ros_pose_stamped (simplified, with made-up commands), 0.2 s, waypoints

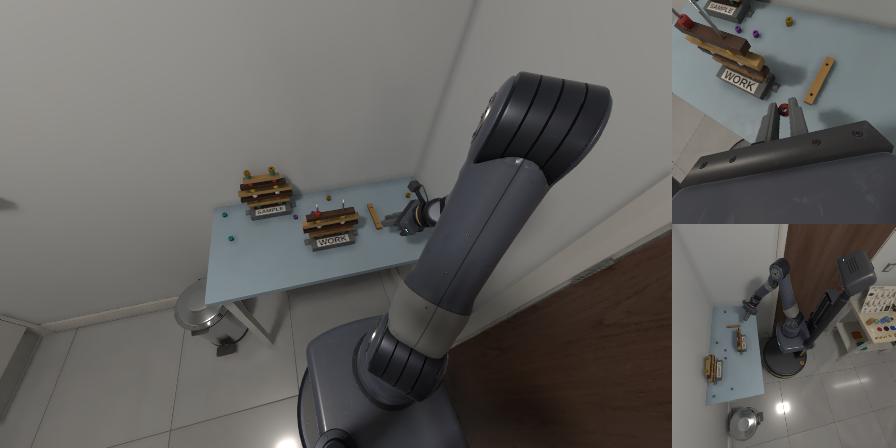R 431 -139 118, 54 44 -71, 64 -77 1, 16. Base. Head -14 53. Camera 13 134 720, 59 -15 -79, -25 -97 0
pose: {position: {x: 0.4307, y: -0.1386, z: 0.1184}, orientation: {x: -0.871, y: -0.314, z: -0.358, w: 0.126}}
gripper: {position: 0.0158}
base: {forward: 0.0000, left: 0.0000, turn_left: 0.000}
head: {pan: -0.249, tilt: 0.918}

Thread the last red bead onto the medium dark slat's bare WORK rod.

pose: {position: {x: 0.4446, y: -0.1069, z: 0.1554}, orientation: {x: -0.871, y: -0.309, z: -0.360, w: 0.128}}
gripper: {position: 0.0000}
base: {forward: 0.0001, left: 0.0000, turn_left: 0.000}
